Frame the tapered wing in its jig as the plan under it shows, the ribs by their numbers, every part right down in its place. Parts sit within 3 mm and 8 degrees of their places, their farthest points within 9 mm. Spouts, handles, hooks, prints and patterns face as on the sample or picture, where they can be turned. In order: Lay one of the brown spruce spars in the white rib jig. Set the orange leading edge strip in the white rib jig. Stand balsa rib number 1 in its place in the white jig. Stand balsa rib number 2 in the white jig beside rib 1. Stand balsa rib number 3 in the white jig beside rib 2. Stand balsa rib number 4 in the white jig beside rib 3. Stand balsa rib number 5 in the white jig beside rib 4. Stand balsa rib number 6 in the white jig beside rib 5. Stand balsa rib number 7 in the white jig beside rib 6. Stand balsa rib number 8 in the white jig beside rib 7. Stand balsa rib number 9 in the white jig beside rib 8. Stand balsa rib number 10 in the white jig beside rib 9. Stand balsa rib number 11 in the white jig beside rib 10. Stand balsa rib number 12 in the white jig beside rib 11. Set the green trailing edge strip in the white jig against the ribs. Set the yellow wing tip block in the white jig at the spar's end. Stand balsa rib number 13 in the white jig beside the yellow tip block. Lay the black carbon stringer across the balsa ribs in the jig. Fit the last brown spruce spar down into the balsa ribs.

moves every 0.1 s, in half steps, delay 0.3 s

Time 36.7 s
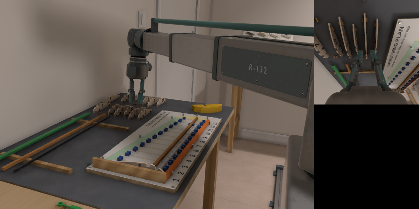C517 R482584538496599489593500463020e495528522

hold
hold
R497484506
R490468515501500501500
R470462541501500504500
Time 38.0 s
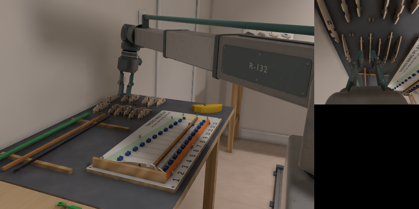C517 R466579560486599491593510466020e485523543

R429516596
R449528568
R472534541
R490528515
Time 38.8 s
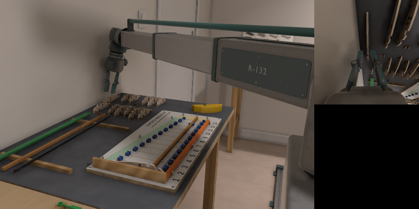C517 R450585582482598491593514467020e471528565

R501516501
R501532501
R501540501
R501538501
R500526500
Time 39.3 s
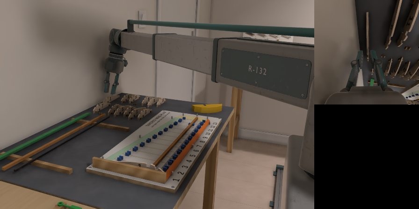C517 R450587582482598491593514467020e472530565

hold
R500504500
R500500500501500501480
hold
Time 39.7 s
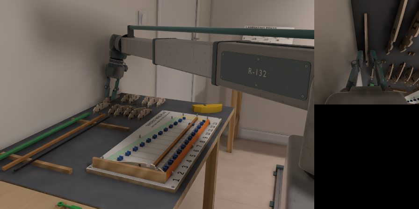C517 R450592582482598491593514467020e472535565

hold
hold
hold
hold
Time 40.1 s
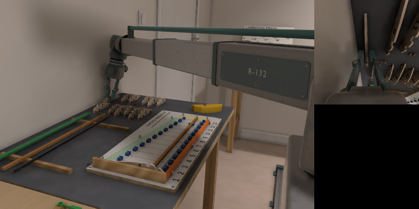C517 R450592582482598492593515467004e472535565

R500496500
R500478500
R501456496
R507432476
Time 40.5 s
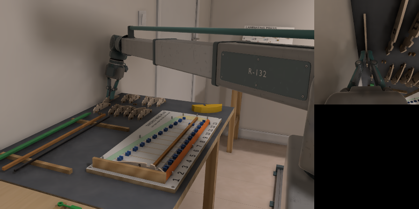C517 R450591582482598492593515467003e472535565

R516422448
R526436411499498499500
R533456385499492499500
R539480368500480497500
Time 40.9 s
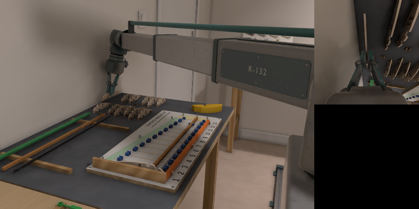C517 R451583579482598492593515467003e473527562

R542492362500470497500
R542498359501460496500
R542500356501454496500
R542500356501450496500
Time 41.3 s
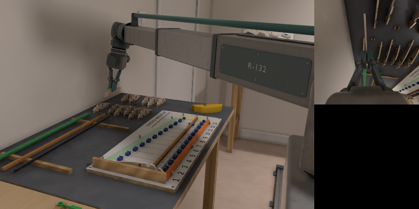C517 R457578560483598491596514475003e478522544

R543500358501450496500
R543500358501450496500
R543500358502450493500
R542500356502450493500
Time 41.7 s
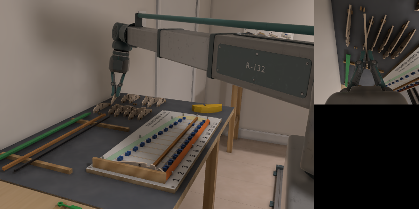C517 R463578538488599488599512500003e483522523

R543500358502450493500
R543500358501448496500
R543500358501448496500
R543500358501450496500
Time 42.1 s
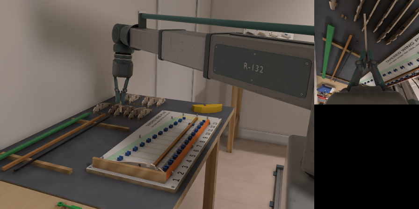C517 R470578515495599487596509527003e486522501

R543500358500450494500
R543500358500450494500
R543500358500450494500
R542500359501450496500
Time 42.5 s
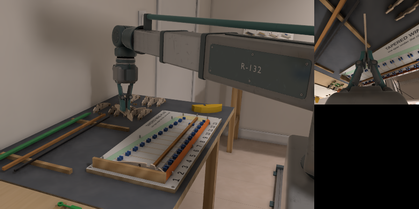C517 R477578493501599488585506553003e491522479

R542500359503450494500
R542500359501450496500
R543500358501450496500
R545500359501452496500
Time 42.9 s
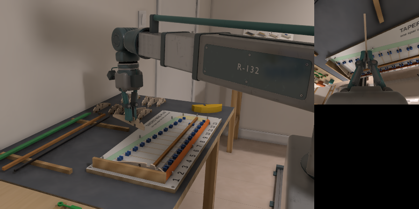C517 R484578471507599490567503574003e496522457

R545502359501458496500
R542508362501468496500
R539516371500480497500
R527528407
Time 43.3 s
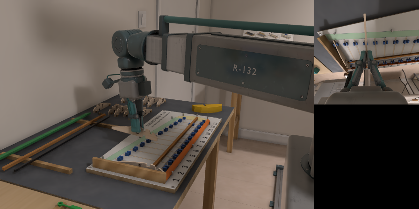C517 R490578448511599494546501589003e501522434

R516536448
R506530480
hold
hold
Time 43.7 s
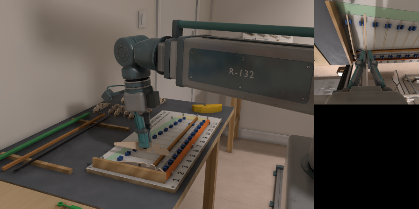C517 R496581431513599495538500593003e507525418

R500502500
hold
hold
R500508500
R500516500503498500500
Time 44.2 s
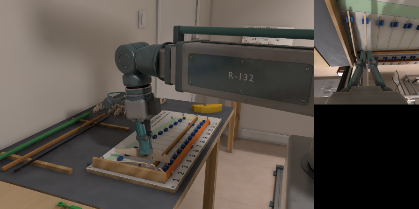C517 R496583431513599495538500593003e507526417

R500524500
R500526500
R500526500500500500500
R500522500
hold
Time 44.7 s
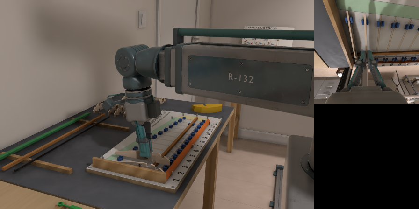C517 R496586431513599496537499593003e507529417

R500510500
hold
hold
R500506500500500500510
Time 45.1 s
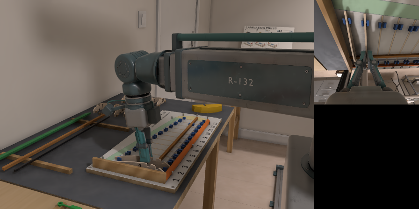C517 R496589431513599496537499593003e507531417

R500506500500500500507
hold
hold
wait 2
R499488501
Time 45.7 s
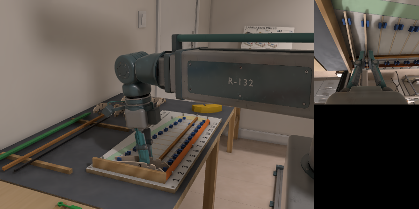C517 R496590431513599496537499593013e507531417

R499468501
R497452520500504500507
R494444548501510501500
R492452578501520501500
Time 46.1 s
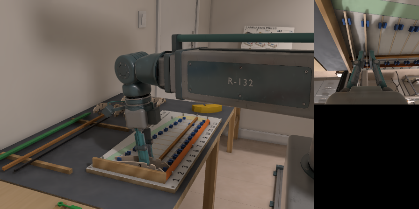C517 R496588431513599496537499593013e507530417

R488468595501532501500
R487484602501542501500
R486494603501548501500
R486498603503548500500
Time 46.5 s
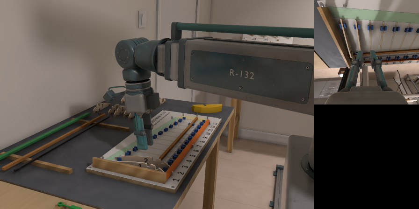C517 R494580440512599495545499589020e506524426

R487500602503550500500
R487500602503548500500
R487500602501550501500
R487500602501550501500
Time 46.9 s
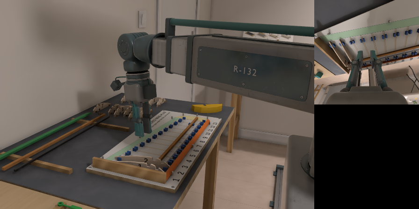C517 R492579457510599493567499575020e503523442

R487500602501550501500
R487500602503548500500
R487500602503548500500
R487500602504548501500
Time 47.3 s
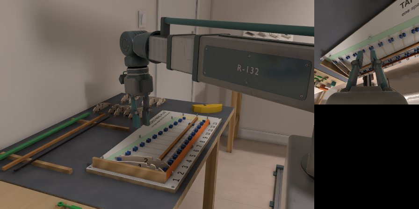C517 R490579473507599491584499554020e501523458

R487500602504550501500
R487500602504550501500
R487500602501550501500
R487500602501548501500
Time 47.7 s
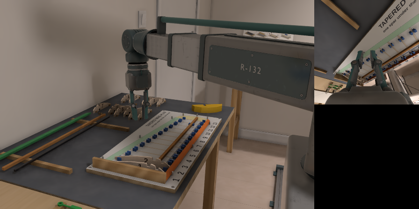C517 R488579489504600491595498530020e499523473

R487500602501548501500
R487500602503548500500
R487500602503550500500
R487502604503550500500
